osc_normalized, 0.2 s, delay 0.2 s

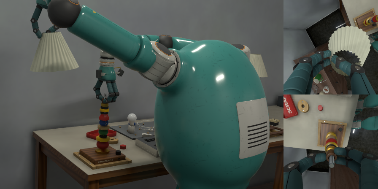R 371 149 238, 1 1 -100, -100 1 -1, 15, tips 0 -17 128, 12 15 130, -12 15 130. L 390 424 502, 13 17 -98, -61 -76 -22, 0, tips 0 8 145, 12 -6 146, -12 -6 146. Base. Camera -885 1181 601, 70 -69 -19, -69 -72 7

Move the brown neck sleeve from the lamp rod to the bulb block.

[0.002, 0.000, 0.043, 0.000, 0.000, 0.000, 1.00, 0.000, 0.000, 0.000, 0.000, 0.000, 0.000, 0.000, 0.000, 0.000, 0.000, 0.000, 0.000, 0.000, 0.000, 0.000, 1.00, 0.000, 0.000, 0.000, 0.000, 0.000, 0.000, 0.000, 0.000, 0.000, 0.000, 0.000, 0.000]
